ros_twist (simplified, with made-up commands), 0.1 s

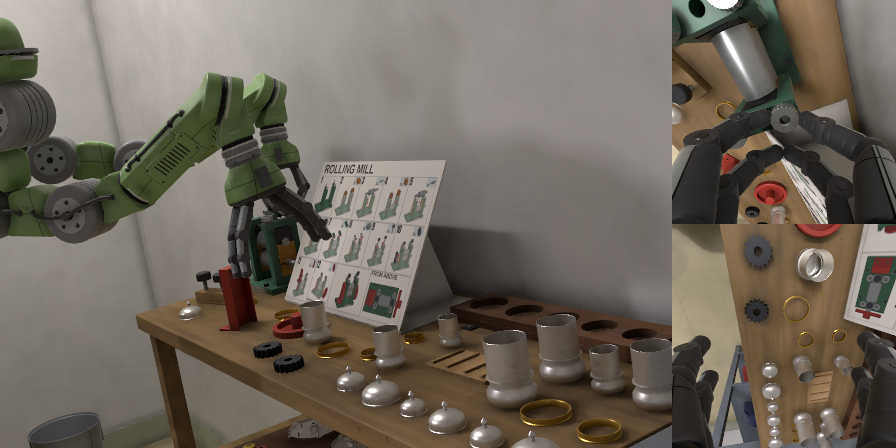R 380 -499 183, 14 -15 -98, 99 1 14, 126, tips 18 -74 147, 18 74 147, -18 74 147, -18 -74 147. L 630 -46 174, -4 -10 -99, 91 -41 0, 22, tips 18 19 146, 18 -19 146, -18 -7 146, -18 7 146. Base. Camera -193 -1706 430, 48 86 -16, 84 -51 -17

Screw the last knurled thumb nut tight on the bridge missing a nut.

right_twist: {linear: {x: 0.000, y: 0.000, z: 0.000}, angular: {x: 0.00, y: 0.00, z: 0.00}}
right_gripper: {position: 0.126}
right_thumb: {thumb_x: 0.000, thumb_y: 0.000, thumb_z: 0.000}
right_index: {index_x: 0.000, index_y: 0.000, index_z: 0.000}
right_middle: {middle_x: 0.000, middle_y: 0.000, middle_z: 0.000}
right_ring: {ring_x: 0.000, ring_y: 0.000, ring_z: 0.000}
left_twist: {linear: {x: 0.009, y: -0.002, z: 0.009}, angular: {x: 0.00, y: 0.00, z: 0.55}}
left_gripper: {position: 0.033}
left_thumb: {thumb_x: 0.000, thumb_y: 0.043, thumb_z: -0.002}
left_index: {index_x: 0.000, index_y: -0.045, index_z: 0.001}
left_middle: {middle_x: 0.000, middle_y: -0.073, middle_z: 0.006}
left_ring: {ring_x: 0.000, ring_y: 0.074, ring_z: 0.001}
cmd_vel: {linear: {x: 0.000, y: 0.000}, angular: {z: 0.00}}
